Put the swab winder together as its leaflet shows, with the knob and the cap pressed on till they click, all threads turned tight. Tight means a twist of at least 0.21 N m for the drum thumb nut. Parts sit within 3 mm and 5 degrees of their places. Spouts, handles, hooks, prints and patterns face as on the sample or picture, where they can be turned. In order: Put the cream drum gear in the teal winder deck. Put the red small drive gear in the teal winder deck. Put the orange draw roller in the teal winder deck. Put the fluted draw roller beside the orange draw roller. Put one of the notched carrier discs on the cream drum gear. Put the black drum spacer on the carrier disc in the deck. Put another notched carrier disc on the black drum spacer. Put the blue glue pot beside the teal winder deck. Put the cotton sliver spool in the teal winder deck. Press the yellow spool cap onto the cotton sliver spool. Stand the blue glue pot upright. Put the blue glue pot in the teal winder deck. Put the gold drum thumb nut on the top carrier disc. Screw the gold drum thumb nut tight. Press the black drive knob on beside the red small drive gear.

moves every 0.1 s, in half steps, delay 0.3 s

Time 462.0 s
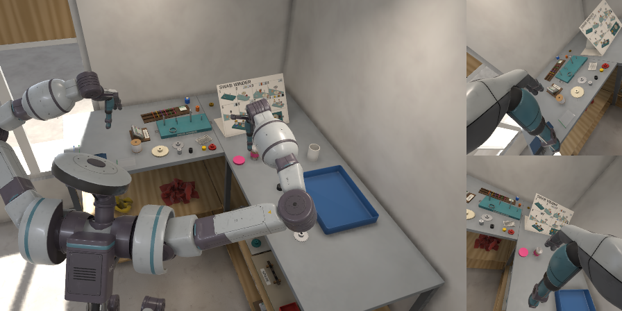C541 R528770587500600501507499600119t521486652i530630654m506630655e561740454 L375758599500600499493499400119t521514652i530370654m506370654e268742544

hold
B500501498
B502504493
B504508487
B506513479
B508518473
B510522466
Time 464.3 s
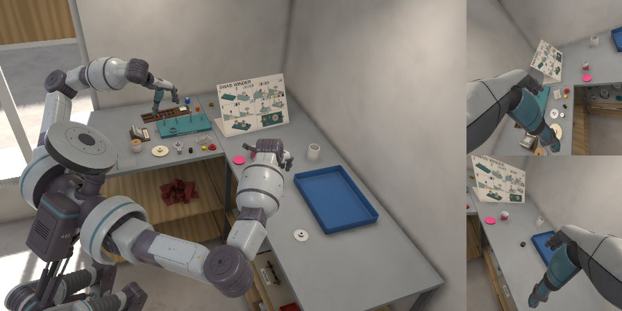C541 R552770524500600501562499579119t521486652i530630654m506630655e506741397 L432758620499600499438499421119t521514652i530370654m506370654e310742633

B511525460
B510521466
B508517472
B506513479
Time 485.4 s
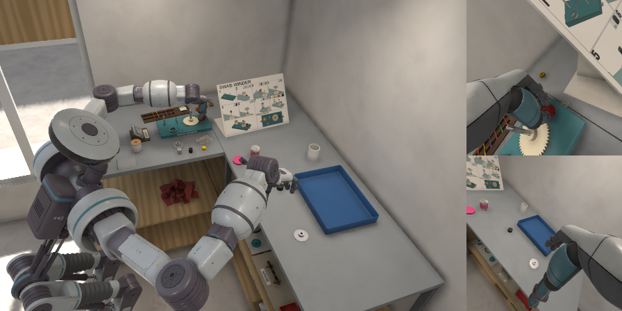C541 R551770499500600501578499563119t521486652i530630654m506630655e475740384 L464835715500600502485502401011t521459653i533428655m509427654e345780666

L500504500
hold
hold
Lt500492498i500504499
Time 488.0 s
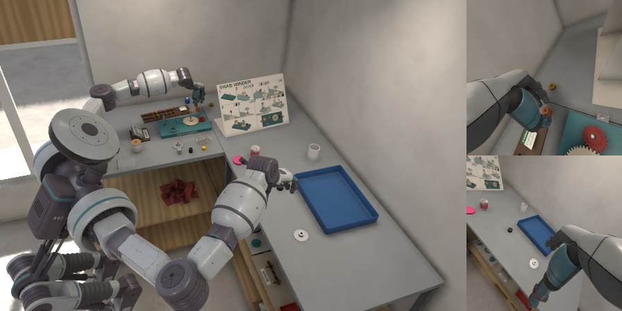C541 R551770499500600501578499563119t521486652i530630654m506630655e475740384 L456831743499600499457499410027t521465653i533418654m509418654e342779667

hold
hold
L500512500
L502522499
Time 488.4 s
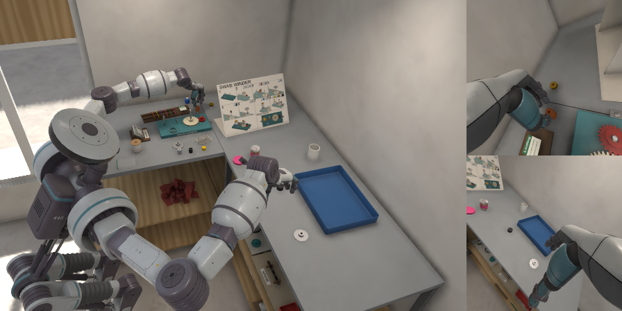C541 R551770499500600501578499563119t521486652i530630654m506630655e475740384 L455835748500600499451499413027t521465653i533418654m509418654e343782667

L503528500e499504498
L503526500
L500524500
L499522498
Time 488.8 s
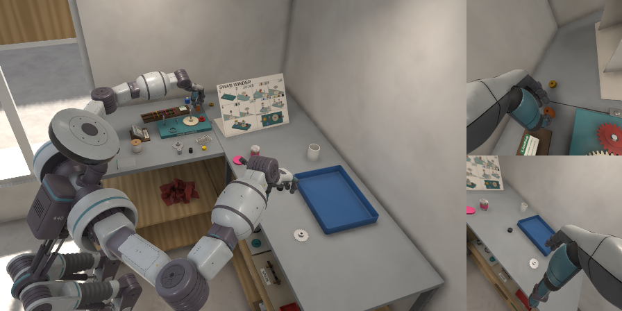C541 R551770499500600501578499563119t521486652i530630654m506630655e475740384 L455838748500600499451499413027t521465653i533418654m509418654e342783667

L500514500
hold
hold
hold
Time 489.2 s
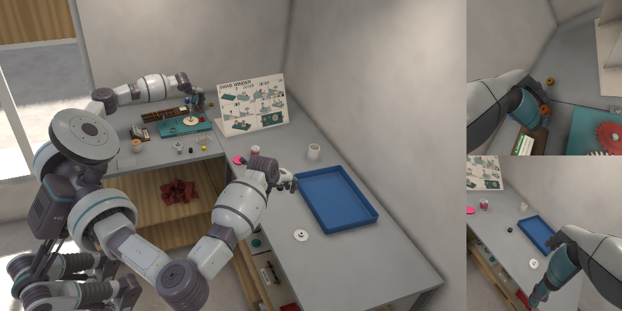C541 R551770499500600501578499563119t521486652i530630654m506630655e475740384 L455843748500600499451499413027t521465653i533418654m509418654e343784667

Lt500497500i500503500m500503500
Lt500495500i500504500m500504500
Li500505500m500504500
Lt500496500i500505500m500504500
Lt500497500i500505500m500504500
Lt500500501i500505500m500505500
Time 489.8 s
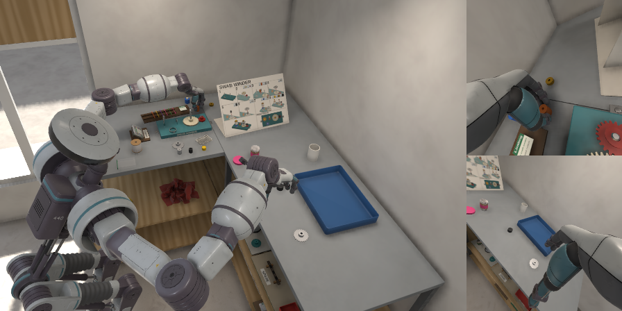C541 R551770499500600501578499563119t521486652i530630654m506630655e475740384 L455843748500600499451499413021t521462653i533421655m509421654e343785667

Lt501500500i500501500m500500499
Lt501494498i500501499m500501499
Lt501489497i499502499m500502499
Lt501488496i499505498m500504498
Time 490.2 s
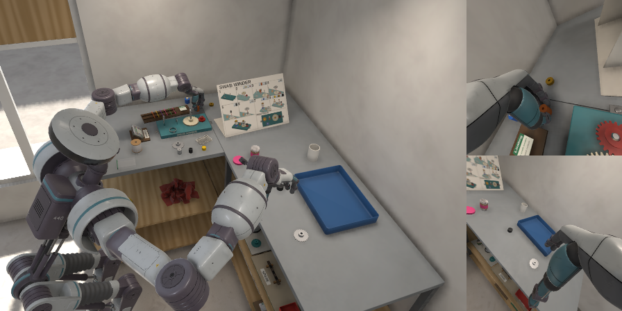C541 R551770499500600501578499563119t521486652i530630654m506630655e475740384 L455843748500600499451499413016t521462654i534426655m509424655e343785667

L500490500500502500500t501490497m500505498
L499470498500504500500i499507498m500506498
L491446489502508499500i499506498
L481430469502516499500
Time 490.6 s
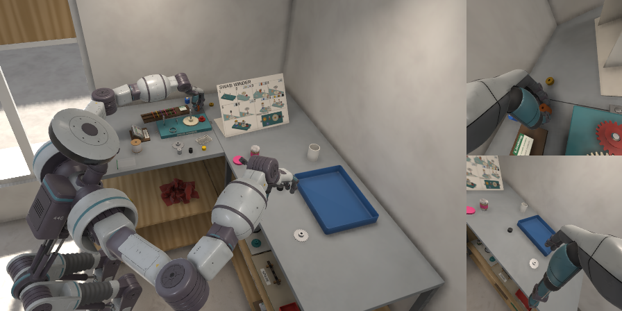C541 R551770499500600501578499563119t521486652i530630654m506630655e475740384 L455843748500600499451499413014t521458652i533425655m509424654e343785667

L467424447500522500500e430470503
L457430427500526500500e410472501
L448444416500528500500e403484499
L445456409500528500500e404492496
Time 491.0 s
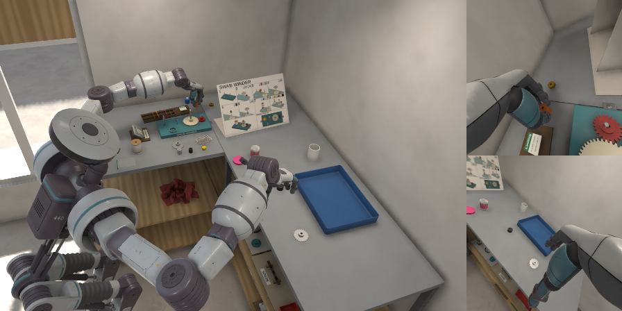C541 R551771499500600501578499563119t521486652i530630654m506630655e475740384 L453832744500600501444501417013t521459652i534426654m509424654e338782667

L443466405497528500500e401494490
L442478401497528500500e407500488
L441492404497528500500e409502484
L444514407498528501500e415508482
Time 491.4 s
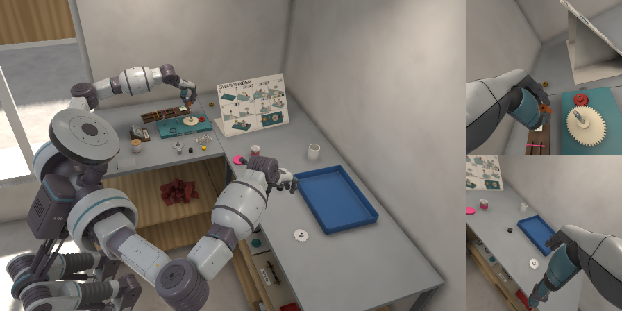C541 R551770499500600501578499563119t521486652i530630654m506630655e475740384 L442821727501600502429502429013t521459652i534426654m509424654e319778667

L456530426498524501500
L471546452496518501500
L486540475496512501500
L496524491
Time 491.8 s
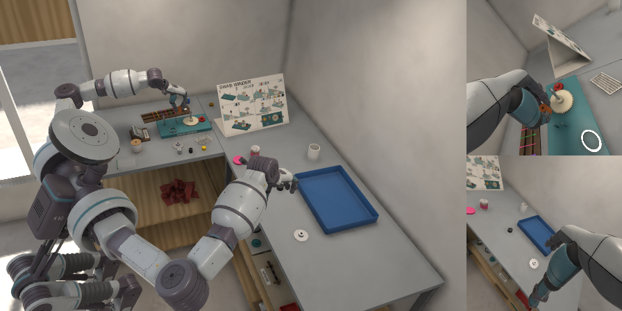C541 R550770499500600501578499563119t521486652i530630654m506630655e475740384 L431821707501600502417502444013t521459652i534426654m509424654e300778663

hold
hold
hold
L500502500
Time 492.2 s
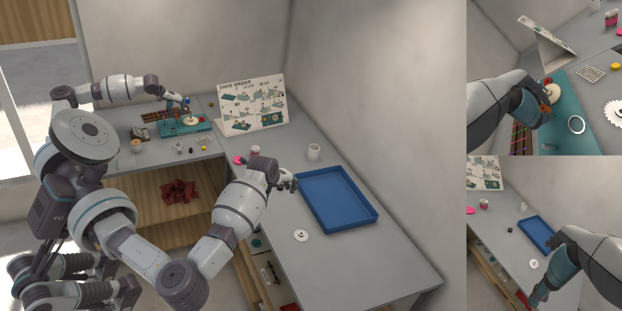C541 R551770499500600501578499563119t521486652i530630654m506630655e475740384 L428827702501600501413501450013t521459652i534426654m509424654e294781662

L502506499
L502510496
L500512497
L500512500
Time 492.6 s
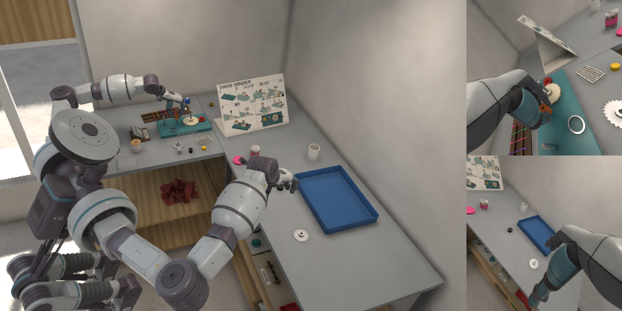C541 R551770499500600501578499563119t521486652i530630654m506630655e475740384 L428827702501600501413501450013t521459652i534426654m509424654e294781662

L500512500502500499500
L500512500
L500512500
L500512500
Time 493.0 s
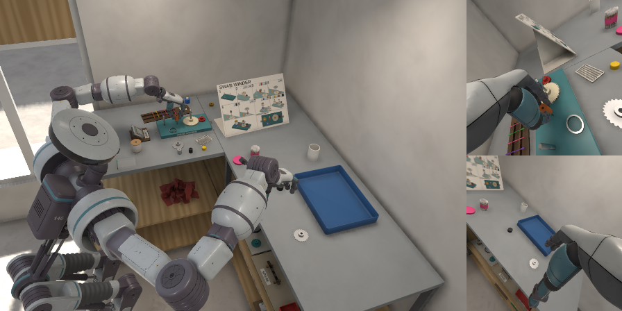C541 R551770499500600501578499563119t521486652i530630654m506630655e475740384 L428829702501600501413501450013t521459652i534426654m509424654e294781662

L500512500
L500510500
L500510500
L500512500
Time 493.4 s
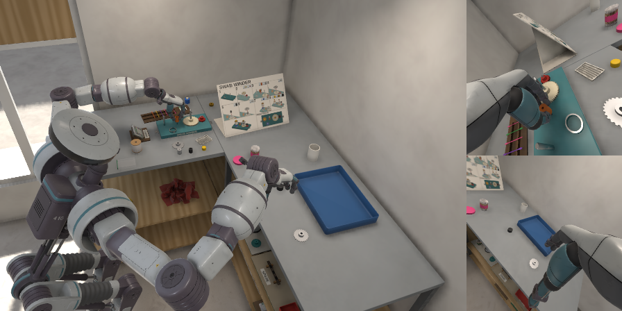C541 R551770499500600501578499563119t521486652i530630654m506630655e475740384 L428832702501600501413502450013t521459652i534426654m509424654e293782662

L500512500
L500512500
L500512500
L500512500
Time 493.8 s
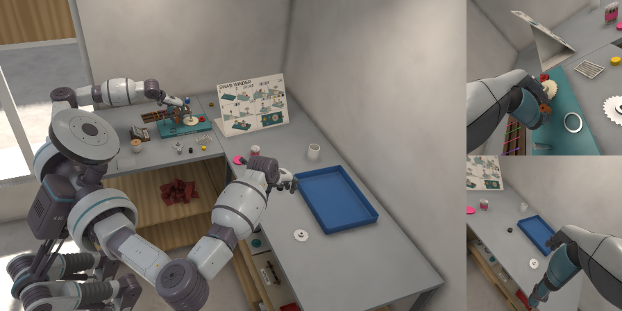C541 R551770499500600501578499563119t521486652i530630654m506630655e475740384 L428834702501600501413502450013t521459652i534426654m509424654e293783662

L500510500
L500508500
hold
hold
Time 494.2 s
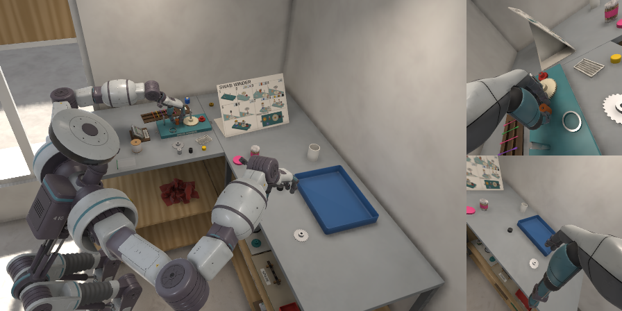C541 R551770499500600501578499563119t521486652i530630654m506630655e475740384 L428837702501600501413502450013t521459652i534426654m509424654e293783662

Lt501492498i499504499m499503499
Lt500497500i500501500m500501500
Lt500501500i500499500m500499500
hold
Lt500501500i500499500m500499500
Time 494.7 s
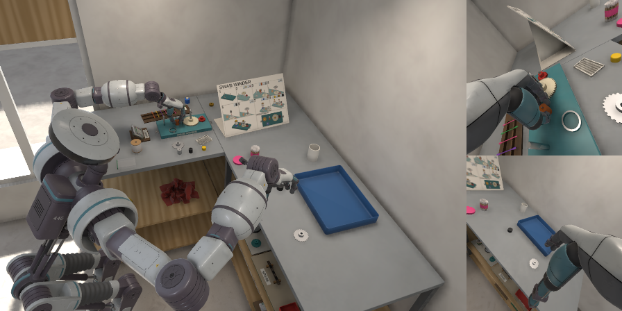C541 R551770499500600501578499563119t521486652i530630654m506630655e475740384 L428837702501600501413502450014t521459653i533426654m509424654e293784662

Lt500501500i500499500m500499500
Lt500503500i500497500m500497500
hold
Lt500501500
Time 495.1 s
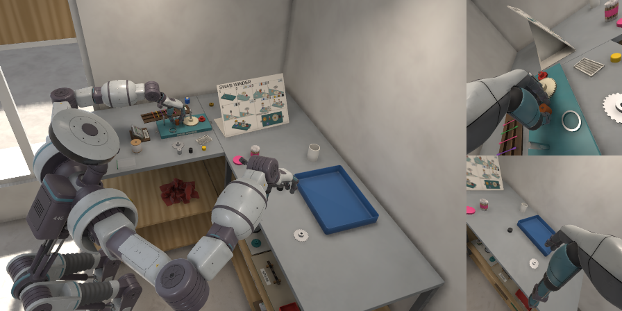C541 R551770499500600501578499563119t521486652i530630654m506630655e475740384 L428837702501600501413502450017t521461653i534425654m509423654e293784662

Lt500501500i500498500
L500496500i500498500
L500476500
L501456494t500502500i500498500m500498500e497484500
L505450471500494500500i500498500e500480500
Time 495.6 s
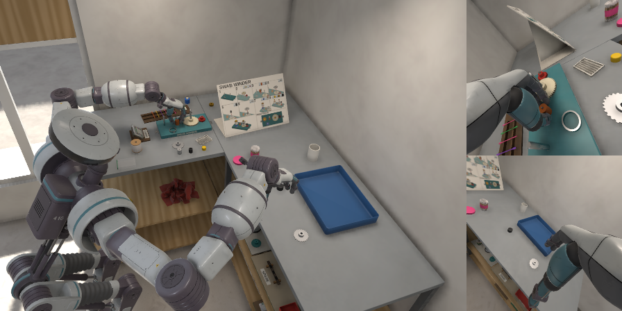C541 R551770499500600501578499563119t521486652i530630654m506630655e475740384 L428838702501600501413502450022t521463653i534422654m509420654e293784662

L508458441498488501500
L514472413498482501500
L517484397498480501500
L519494387498480501500
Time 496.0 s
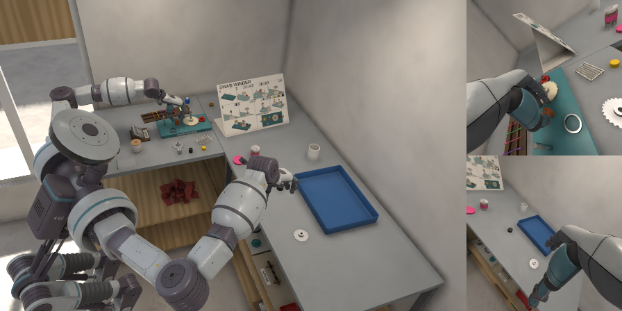C541 R551770499500600500578499563119t521486652i530630654m506630655e475740384 L429831700502600501414502449026t521465653i534419654m509419654e293781662

L521502386498480501500t501501500e532490508
L521510386498480501500
L519514387498480501500
L517522391498482504500
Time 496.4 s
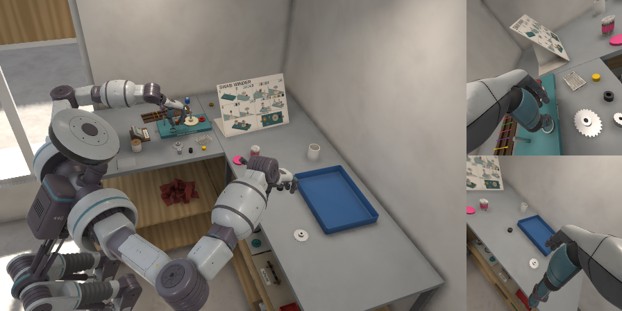C541 R551770499500600500578499563119t521486652i530630654m506630655e475740384 L432826680501600501422501438027t521465653i534418654m509418654e295780662

L517526401498482504500
L514532423498484501500e551504511
L508534448498488501500
L502524473
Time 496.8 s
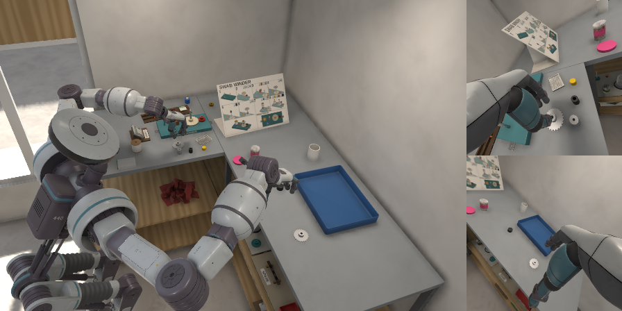C541 R551770499500600500578499563119t521486652i530630654m506630655e475740384 L436829657500600500432500427028t521466653i534418654m509418654e304780664

hold
hold
hold
L503510500500500500500
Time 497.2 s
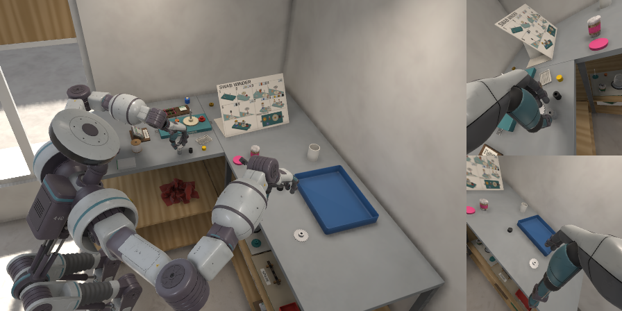C541 R551770499500600500578499563119t521486652i530630654m506630655e475740384 L438835645499600499438499421028t522466653i534418654m509418654e313781666

L503520500
L502528499
L500528500
L500526500
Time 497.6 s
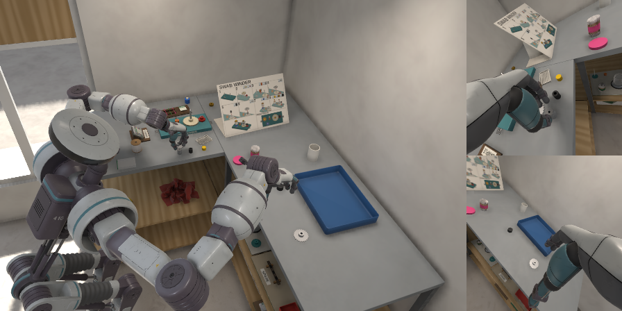C541 R551770499500600501578499563119t521486652i530630654m506630655e475740384 L438836645499600499438499421028t522466653i534418654m509418654e313782666

L500522500
L502514499
hold
hold
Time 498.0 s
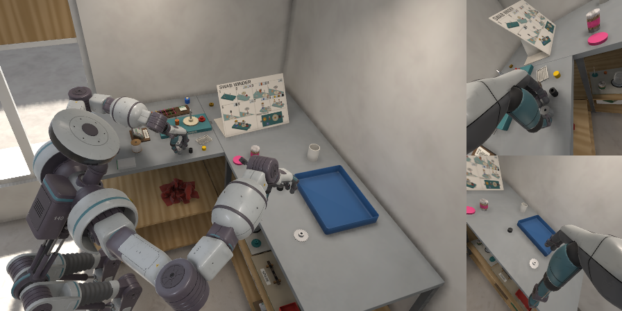C541 R551770499500600501578499563119t521486652i530630654m506630655e475740384 L438841645499600499438499421028t522466653i534418654m509418654e313784666

hold
Lt500498500i500503500m500503500
Lt500496500i500505500m500505500
hold
Lt500497500i500505500m500505500
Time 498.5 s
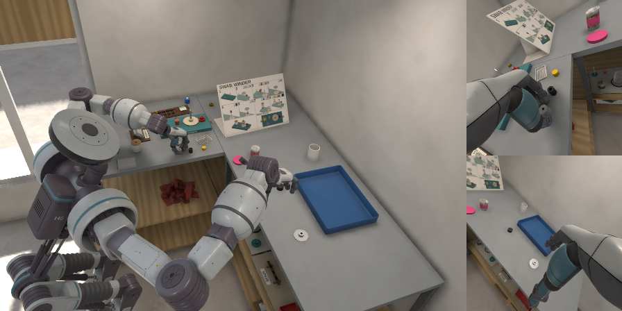C541 R551770499500600501578499563119t521486652i530630654m506630655e475740384 L438843644499600499438499421028t522466653i534418654m509418654e314785666

Lt500497500i500505500m500505500
Li500505500m500502500
Lt500502500i500503500m500499500
Lt500496499i499501499m500502499
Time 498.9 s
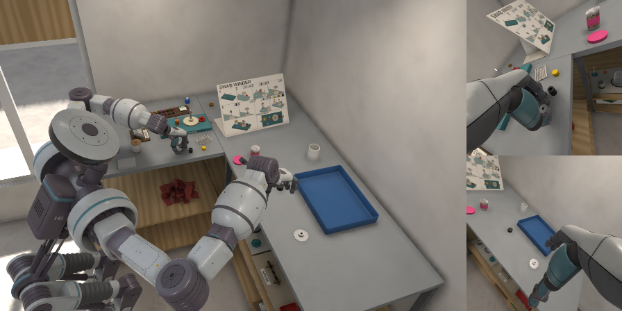C541 R551770499500600501578499563119t521486652i530630654m506630655e475740384 L438843644499600499438499421018t522463653i534424655m509424655e314785666

Lt501491498i499502499m500505498
Lt501492499m500504499
L498490501t500493498
L500474503t500493498i499504499
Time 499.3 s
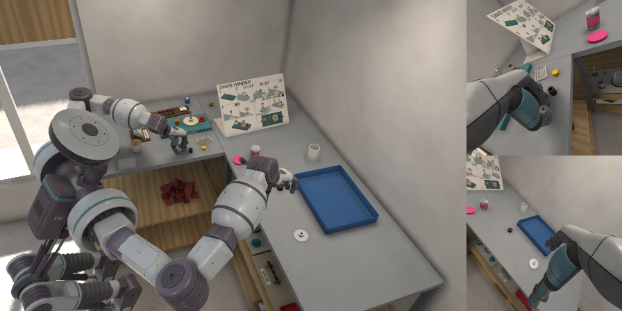C541 R551770499500600501578499563119t521486652i530630654m506630655e475740384 L438843644499600499438499421017t522463653i534426655m509425654e314785666

L496458518m499504498e489478499
L493452543500502500500e472476496
L486454571500504500500e455484494
L482460589500506500500e448488492
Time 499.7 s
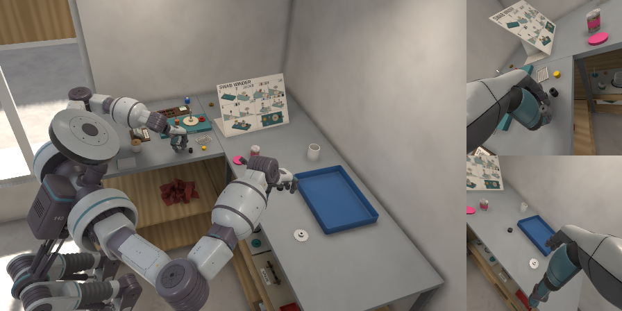C541 R551770499500600501578499563119t521486652i530630654m506630655e475740384 L438840645499600499438499422016t522461653i533426655m509425655e313784666

L481466597500506497500e451492489
L481466600500506497500t500492498e451492489
L479474601502506499500t500491497i500505498e460496490
L481476603502506499500t500490497m500505498e468496492
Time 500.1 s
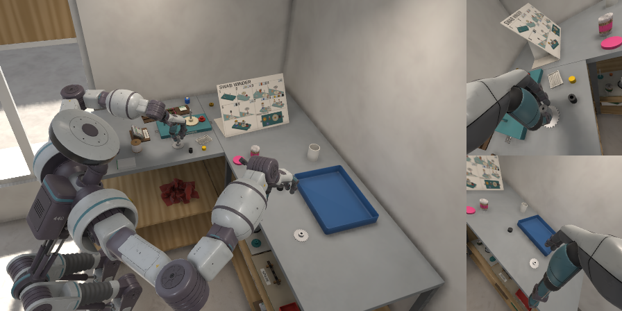C541 R551770499500600501578499563119t521486652i530630654m506630655e475741384 L435831660499600499436499424015t522461653i533426655m508426654e306780665

L481480603502506499500e477496493
L481486603i499505498
L481492603502504499500
L481498597502506499500
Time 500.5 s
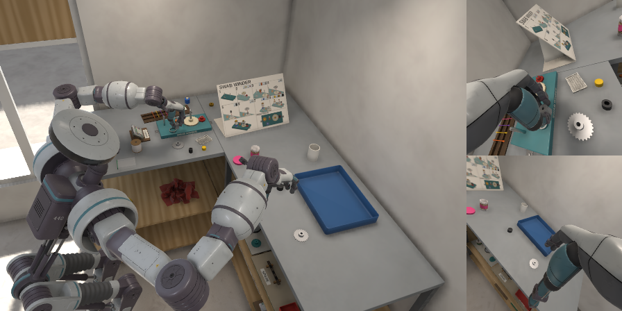C541 R551770499500600501578499563119t521486652i530630654m506630655e475740384 L431825681500600500432500426015t522461652i534426654m509426654e298779663

L483504583
L487516563502504499500
L494518538
L498510517
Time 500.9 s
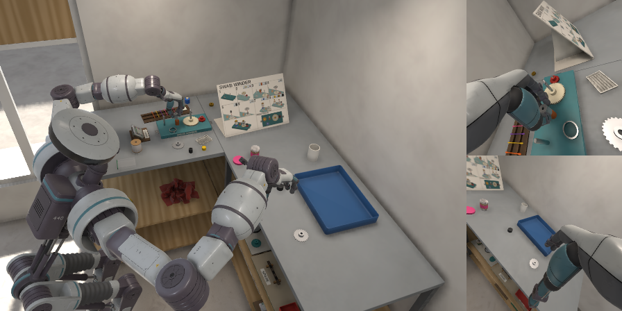C541 R551770499500600501578499563119t521486652i530630654m506630655e475740384 L427824702501600500429500429015t522461652i534426654m509426654e295779662

hold
hold
hold
hold
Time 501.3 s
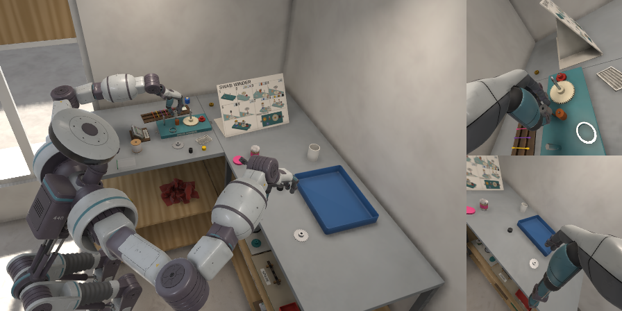C541 R551770499500600501578499563119t521486652i530630654m506630655e475740384 L426827709501600500428501430015t522461652i534426654m509426654e295781662

hold
L502506499501500502500
L503510498
L503512498500502503500
L502512499
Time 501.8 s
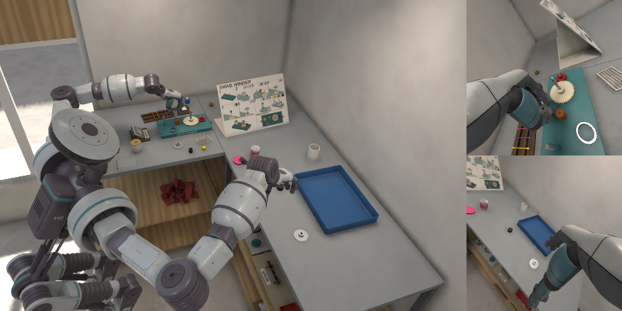C541 R551770499500600501578499563119t521486652i530630654m506630655e475740384 L426827709501600501429501430015t522461652i534426654m509426654e295781662

L500512500501500502500e500494500
L500512500
L500510500
L500512500
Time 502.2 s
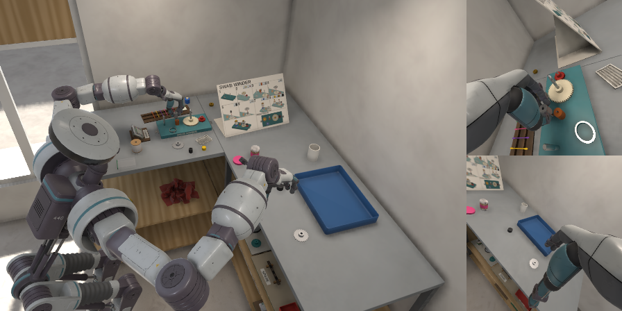C541 R551770499500600501578499563119t521486652i530630654m506630655e475740384 L426829708500600501428500431015t522461652i534426654m509426654e296781662

L500512500
L500512500
L500512500
L499512498
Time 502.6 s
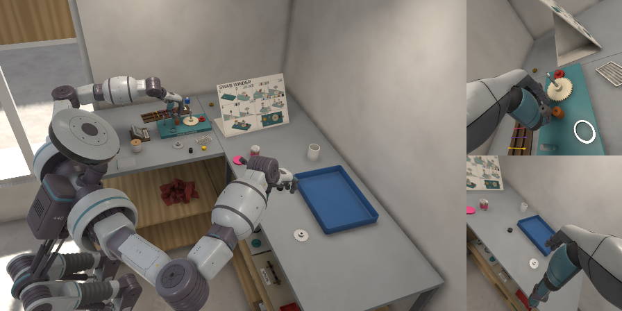C541 R551770499500600501578499563119t521486652i530630654m506630655e475740384 L426832708499600501428501430015t522461652i534426654m509426654e296781662

L499512498
L500512500
L502512499
L502512499
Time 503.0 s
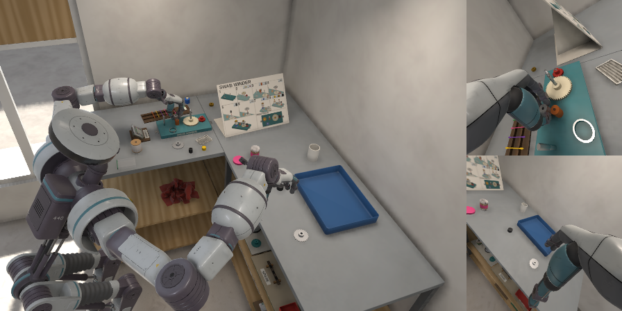C541 R551770499500600501578499563119t521486652i530630654m506630655e475740384 L426834708499600502428501430015t521461652i534426654m509426654e295782662

L500510500
L499510498
L499506498
hold
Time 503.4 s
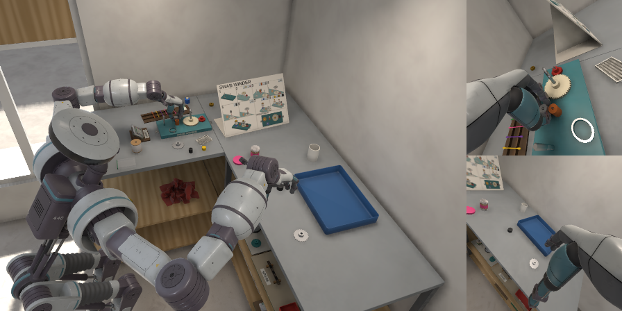C541 R551770499500600501578499563119t521486652i530630654m506630655e475740384 L426837708499600501428500430015t521461652i534426654m509426654e295782662

L500502500
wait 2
L500504500
Lt501493498i499504499m500504498
Lt500498500i500501500m500501500
Lt500501500i500499500m500499500
hold
